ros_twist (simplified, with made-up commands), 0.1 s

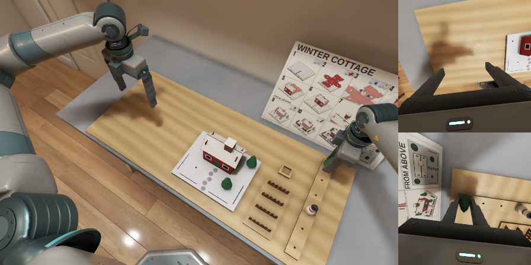R 741 -121 39, 0 0 -100, -99 -15 0, 35. L 457 487 178, 0 0 -100, 15 -99 0, 128. Base. Camera 212 -34 759, 39 38 -84, 67 -74 -2

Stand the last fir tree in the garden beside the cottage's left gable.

right_twist: {linear: {x: -0.004, y: 0.001, z: 0.062}, angular: {x: 0.00, y: 0.00, z: 0.00}}
right_gripper: {position: 0.032}
left_twist: {linear: {x: 0.000, y: 0.000, z: 0.000}, angular: {x: 0.00, y: 0.00, z: 0.00}}
left_gripper: {position: 0.128}
cmd_vel: {linear: {x: 0.000, y: 0.000}, angular: {z: 0.00}}
